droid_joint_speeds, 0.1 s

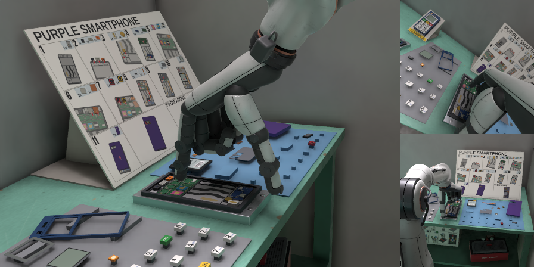R joints -5 -5 117 -19 40 3, 582 50 815, -5 0 -100, 100 -5 -5, 98, tips 21 -15 175, 21 148 176, 8 61 105, -14 57 94, -31 55 85. Torso joints 254. Base. Camera 281 654 1098, 47 -83 -30, -88 -47 -5

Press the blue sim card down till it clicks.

[-0.02, 0.02, 0.07, -0.01, -0.10, 0.08, 0.28, 0.000, 0.000, 0.000, 0.000, 0.000, 0.000, 0.000, 0.000, 0.000, 0.000, 0.000, 0.000, 0.000, 0.000, 0.000, 0.000, 0.000, 0.000, 0.00]
